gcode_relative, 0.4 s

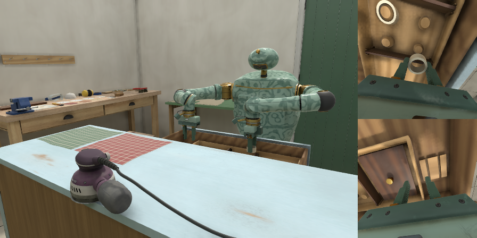R 565 -268 97, 0 0 -100, 0 -100 0, 41. L 516 59 78, 0 1 -100, -100 1 0, 43. Base. Camera 1621 386 486, -81 -55 -22, -56 83 -2

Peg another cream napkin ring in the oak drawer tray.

T2 G91 G1 X-0.3 Y-72.4 Z-6.9 A0.0 B0.0 C0.0 S32.9
